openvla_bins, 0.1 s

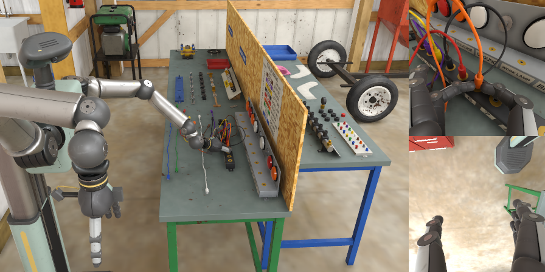R -236 229 855, -1 87 49, -6 -49 87, 126, tips 0 -75 145, 23 74 147, 0 74 147, -23 74 147. L 123 59 1953, 70 13 70, 62 39 -69, 8, tips 0 15 129, 23 -90 138, 0 -10 131, -23 -92 138. Base. Camera 1057, 0 -87 -49

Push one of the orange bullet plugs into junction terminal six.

128 128 128 128 128 128 255 128 128 128 128 128 128 128 128 128 128 128 128 129 127 128 128 128 128 43 128 128 128 128 126 127 128 127 128 128 127 126 128 128 128
